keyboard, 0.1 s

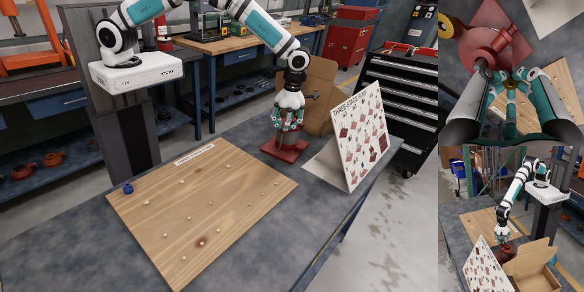R 258 465 781, -1 100 0, -71 -1 -70, 22, tips 0 -19 147, 17 -6 146, 12 15 146, -11 15 147, -19 -4 147. Base. Camera 609, 1 59 81, 100 -1 0

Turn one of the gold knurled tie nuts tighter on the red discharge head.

> e11 x15
